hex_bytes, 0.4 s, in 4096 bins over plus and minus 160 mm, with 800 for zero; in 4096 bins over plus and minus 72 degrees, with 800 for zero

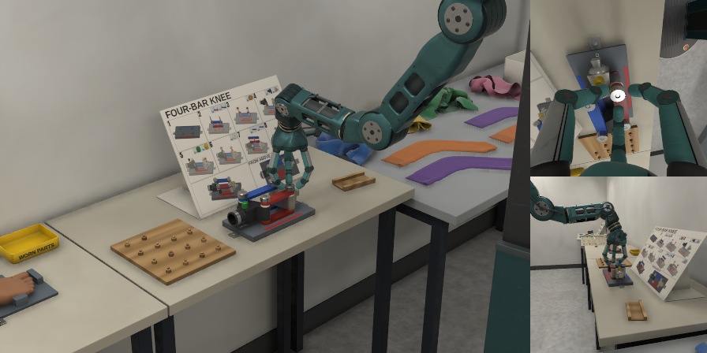R 56 950 1990, 1 99 -12, 6 -13 -99, 34, tips 0 -25 152, 22 12 152, -22 13 152. Base. Camera 1052, 0 42 91, 100 1 0

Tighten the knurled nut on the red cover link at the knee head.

7F77F781080282F66EC4E800800800800800800800800800800800800
